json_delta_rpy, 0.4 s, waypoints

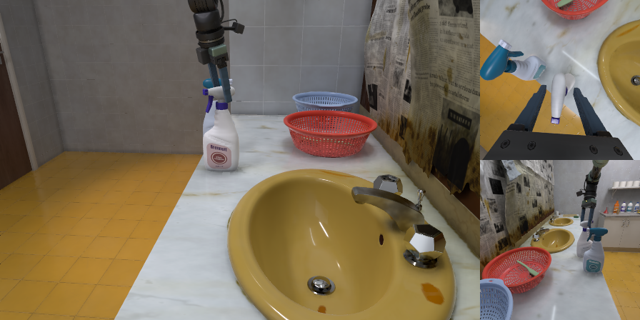R 185 142 1043, -10 28 -96, 97 -19 -16, 56. Camera 940 -419 1224, -72 59 -37, 64 77 -1

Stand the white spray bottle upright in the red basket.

{"arm": {"position": {"x": -0.9, "y": 2.1, "z": -6.0}}}
